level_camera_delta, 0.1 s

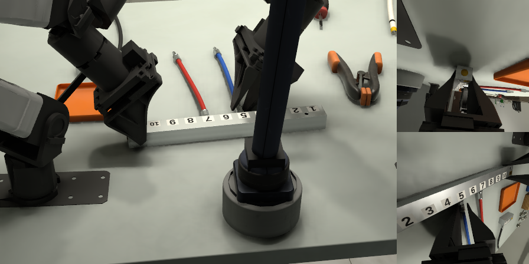R 61 555 859, -55 83 -8, -82 -55 -14, 18. L -94 561 799, 62 78 10, -16 0 99, 30. Camera 578, 0 58 82, 100 1 0

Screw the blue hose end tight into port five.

R503503499495500531500 L500500500500500500490
